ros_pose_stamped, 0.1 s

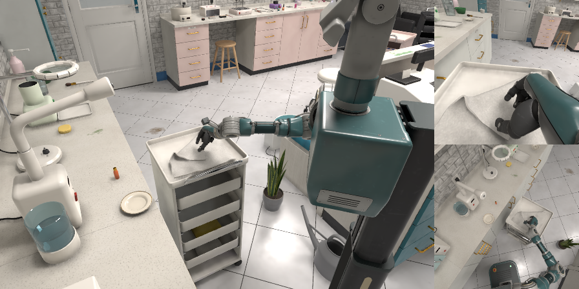R 556 -375 879, 50 20 -84, 50 -86 10, 22, tips 15 21 124, 15 73 125, 6 44 74, -10 41 66, -21 39 60. Camera 150 605 1610, 26 -78 -57, -95 -30 -1
pose: {position: {x: 0.5558, y: -0.3745, z: 0.8792}, orientation: {x: -0.923, y: -0.263, z: -0.278, w: 0.026}}
gripper: {position: 0.0225}
thumb: {thumb_x: 0.0145, thumb_y: 0.0207, thumb_z: 0.1243}
index: {index_x: 0.0150, index_y: 0.0728, index_z: 0.1251}
middle: {middle_x: 0.0061, middle_y: 0.0436, middle_z: 0.0741}
ring: {ring_x: -0.0103, ring_y: 0.0407, ring_z: 0.0661}
little: {little_x: -0.0211, little_y: 0.0389, little_z: 0.0596}

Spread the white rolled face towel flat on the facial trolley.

pose: {position: {x: 0.5481, y: -0.3674, z: 0.8541}, orientation: {x: -0.923, y: -0.263, z: -0.281, w: 0.025}}
thumb: {thumb_x: 0.0147, thumb_y: 0.0209, thumb_z: 0.1243}
index: {index_x: 0.0145, index_y: 0.0726, index_z: 0.1251}
middle: {middle_x: 0.0061, middle_y: 0.0436, middle_z: 0.0742}
ring: {ring_x: -0.0105, ring_y: 0.0406, ring_z: 0.0654}
little: {little_x: -0.0216, little_y: 0.0395, little_z: 0.0590}
